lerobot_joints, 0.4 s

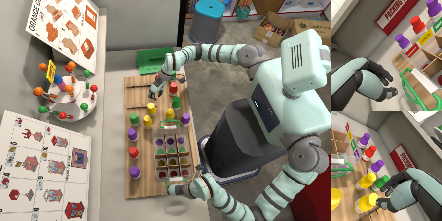R joints 43 50 -12 115 90 -108 55, 516 -227 199, 1 4 -100, 92 38 3, 14, tips 13 26 104, 18 53 106, 3 53 105. L joints 45 38 -14 110 76 -118 68, 545 210 164, -1 0 -100, -99 15 0, 14, tips 12 -26 105, 18 -52 105, 3 -53 105. Torso joints 237. Base. Camera 617 286 1109, -12 -42 -90, -97 25 1
{"right_j1.pos": 43.3, "right_j2.pos": 49.9, "right_j3.pos": -11.7, "right_j4.pos": 114.8, "right_j5.pos": 90.4, "right_j6.pos": -108.0, "right_j7.pos": 55.5, "right_grip.pos": 18, "right_thumb_x.pos": 12.9, "right_thumb_y.pos": 26.0, "right_thumb_z.pos": 104.5, "right_index_x.pos": 17.9, "right_index_y.pos": 52.6, "right_index_z.pos": 105.7, "right_middle_x.pos": 3.0, "right_middle_y.pos": 53.0, "right_middle_z.pos": 105.5, "left_j1.pos": 44.6, "left_j2.pos": 37.8, "left_j3.pos": -14.1, "left_j4.pos": 109.9, "left_j5.pos": 75.8, "left_j6.pos": -117.5, "left_j7.pos": 67.7, "left_grip.pos": 17, "left_thumb_x.pos": 12.5, "left_thumb_y.pos": -26.1, "left_thumb_z.pos": 104.6, "left_index_x.pos": 18.0, "left_index_y.pos": -52.3, "left_index_z.pos": 105.1, "left_middle_x.pos": 3.3, "left_middle_y.pos": -53.1, "left_middle_z.pos": 105.2, "t1.pos": 237.0, "forward.pos": 0.0, "left.pos": 0.0, "turn_left.pos": 0.0}

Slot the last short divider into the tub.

{"right_j1.pos": 35.7, "right_j2.pos": 54.5, "right_j3.pos": -6.1, "right_j4.pos": 112.9, "right_j5.pos": 84.5, "right_j6.pos": -107.7, "right_j7.pos": 61.1, "right_grip.pos": 18, "right_thumb_x.pos": 12.8, "right_thumb_y.pos": 25.8, "right_thumb_z.pos": 104.5, "right_index_x.pos": 17.9, "right_index_y.pos": 52.7, "right_index_z.pos": 105.7, "right_middle_x.pos": 3.1, "right_middle_y.pos": 53.1, "right_middle_z.pos": 105.5, "left_j1.pos": 44.8, "left_j2.pos": 37.8, "left_j3.pos": -14.1, "left_j4.pos": 109.9, "left_j5.pos": 75.9, "left_j6.pos": -117.7, "left_j7.pos": 67.8, "left_grip.pos": 18, "left_thumb_x.pos": 12.6, "left_thumb_y.pos": -26.5, "left_thumb_z.pos": 104.7, "left_index_x.pos": 18.0, "left_index_y.pos": -52.2, "left_index_z.pos": 105.1, "left_middle_x.pos": 3.3, "left_middle_y.pos": -53.2, "left_middle_z.pos": 105.2, "t1.pos": 236.2, "forward.pos": 0.0, "left.pos": 0.0, "turn_left.pos": 0.0}
